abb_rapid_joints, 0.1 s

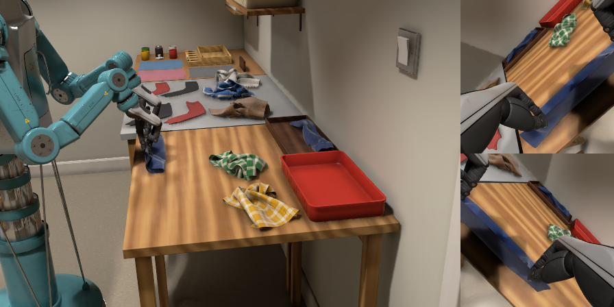R joints 21 13 -32 115 3 -98 35, 431 -120 68, -15 0 -99, 99 -1 -15, 0, tips 14 40 126, 16 53 126, 7 45 63. L joints 25 13 -36 111 7 -95 35, 444 99 65, -16 0 -99, -99 7 16, 0, tips 16 -39 126, 18 -52 126, 6 -45 63. Torso joints 342. Base. Camera 414 -1583 603, 17 92 -37, 98 -19 -3
T_ROB_R: MoveAbsJ [20.8,12.6,-32.3,115.3,3.1,-97.6,35.1], vmax, fine, tool0;
T_ROB_R: g_MoveTo 0.0;
T_ROB_R: Set_thumb [14.4,40.2,125.8];
T_ROB_R: Set_index [16.2,53.4,126.1];
T_ROB_R: Set_middle [6.5,45.1,62.7];
T_ROB_L: MoveAbsJ [25.3,12.9,-36.0,110.6,7.2,-94.9,35.1], vmax, fine, tool0;
T_ROB_L: g_MoveTo 0.0;
T_ROB_L: Set_thumb [15.7,-39.1,125.7];
T_ROB_L: Set_index [18.3,-52.4,126.0];
T_ROB_L: Set_middle [6.2,-44.8,62.7];
Set_torso [342.0];
Set_base [0.0,0.0,0.0];

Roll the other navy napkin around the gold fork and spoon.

T_ROB_R: MoveAbsJ [25.1,12.3,-32.3,110.3,7.9,-100.1,35.2], vmax, fine, tool0;
T_ROB_R: Set_thumb [16.3,56.2,120.8];
T_ROB_R: Set_index [18.4,37.8,120.5];
T_ROB_R: Set_middle [6.5,44.4,63.3];
T_ROB_L: MoveAbsJ [29.6,12.5,-36.4,105.6,11.7,-97.3,35.2], vmax, fine, tool0;
T_ROB_L: Set_thumb [15.8,-53.7,120.9];
T_ROB_L: Set_index [18.8,-39.5,121.3];
T_ROB_L: Set_middle [6.2,-44.8,63.0];
